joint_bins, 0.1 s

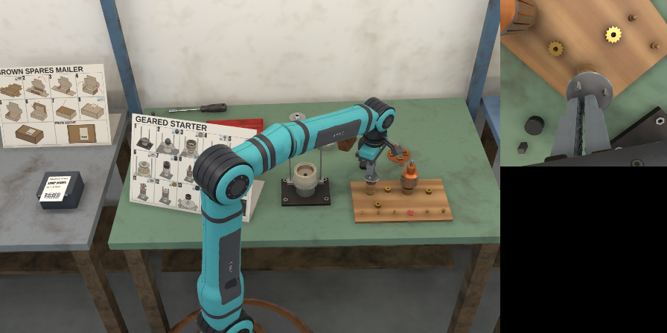R joints 72 2 104 0 74 -109, 254 -576 103, 0 0 -100, -61 79 0, 5. Base. Camera -911 141 1391, 71 -19 -68, -33 -94 -7

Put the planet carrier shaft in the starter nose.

128 127 126 128 131 128 1 128 128 128
